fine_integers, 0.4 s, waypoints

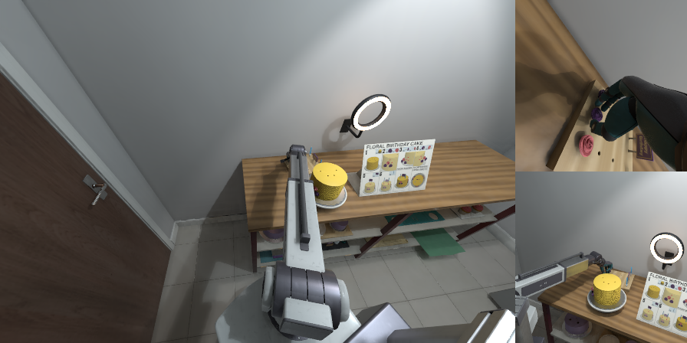R 651 -459 890, -8 -24 -97, 95 -31 -1, 26, tips 15 27 122, 24 69 123, 6 68 123, -8 31 78, -18 32 70. Base. Camera 25 131 1655, 62 -33 -71, -47 -88 0
65056,-45890,89008,24058,17540,-3166,2595,1503,2725,12201,2396,6875,12280,639,6765,12275,-832,3106,7802,-1834,3198,7019,0,0,0

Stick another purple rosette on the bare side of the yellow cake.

65078,-45959,88816,24059,17537,-3160,2256,1505,2704,12213,2397,6203,12282,639,6736,12292,-830,3084,7724,-1802,3230,7002,13,-5,1
